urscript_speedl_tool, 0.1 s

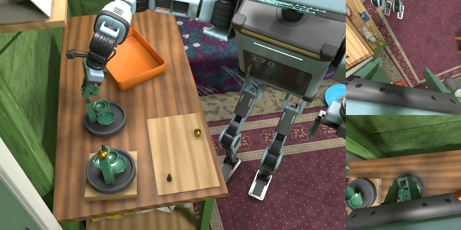R -313 879 836, -43 89 -14, -31 0 95, 25. L 438 755 522, 0 100 0, 85 0 -52, 110. Base. Camera 1880, 0 77 63, 100 0 0

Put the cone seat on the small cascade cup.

speedl(in_tool([-0.015, -0.001, 0.028, 0.00, 0.00, 0.00]), a=5) # right
rq_move(255) # right
speedl(in_tool([0.000, 0.000, 0.000, 0.00, 0.00, 0.00]), a=5) # left
rq_move(0) # left
set_base([0.000, 0.000, 0.00])
